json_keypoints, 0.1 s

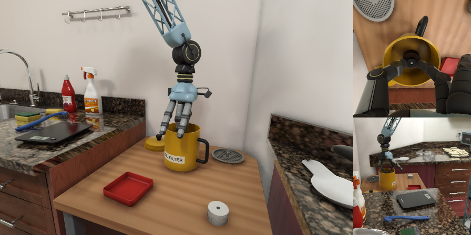R 552 -564 157, -4 1 -100, -93 36 4, 23, tips 0 -25 176, 30 121 160, 0 21 178, -30 124 157. Camera -112 -523 368, 97 -2 -25, -2 -100 3
{"arm": {"points": [557.0, -565.4, 277.1, 572.2, -571.3, 156.3, 532.3, -556.0, 158.1], "thumb": [0.0, -25.1, 176.1], "index": [30.3, 120.9, 160.4], "middle": [0.0, 21.0, 178.5], "ring": [-30.3, 124.3, 157.0]}}

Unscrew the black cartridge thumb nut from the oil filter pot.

{"arm": {"points": [557.1, -565.5, 270.9, 564.5, -568.2, 150.4, 540.0, -559.3, 151.5], "thumb": [0.0, -11.1, 171.1], "index": [30.3, 120.9, 159.4], "middle": [0.0, 2.0, 170.5], "ring": [-30.3, 119.3, 162.0]}}
